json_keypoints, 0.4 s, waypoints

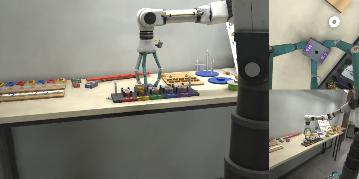R 552 -295 16, 0 0 -100, -76 65 0, 44, tips 0 -26 200, 26 15 203, -25 14 203. Base. Camera -183 697 342, 61 -75 -27, -78 -63 -3
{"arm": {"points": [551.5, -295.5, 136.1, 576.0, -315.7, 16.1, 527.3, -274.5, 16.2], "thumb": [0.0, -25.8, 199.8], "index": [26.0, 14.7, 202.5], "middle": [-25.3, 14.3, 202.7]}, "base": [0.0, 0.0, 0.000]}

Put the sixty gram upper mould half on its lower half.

{"arm": {"points": [538.2, -297.0, 179.7, 557.0, -312.4, 59.7, 519.8, -280.9, 59.7], "thumb": [0.0, -23.1, 199.3], "index": [20.4, 12.7, 201.6], "middle": [-19.7, 12.0, 201.7]}, "base": [-0.1, -0.1, 0.000]}
